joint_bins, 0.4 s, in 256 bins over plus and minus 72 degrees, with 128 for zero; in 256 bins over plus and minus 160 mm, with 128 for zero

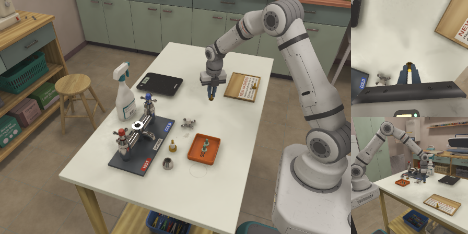R joints 36 38 98 0 43 -156, 518 -328 95, 1 -1 -100, -86 -50 0, 9. Torso joints 580. Base. Camera 279 728 900, 28 -70 -66, -93 -36 -1

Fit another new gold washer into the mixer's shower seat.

111 126 127 128 131 131 15 128 128 128 128
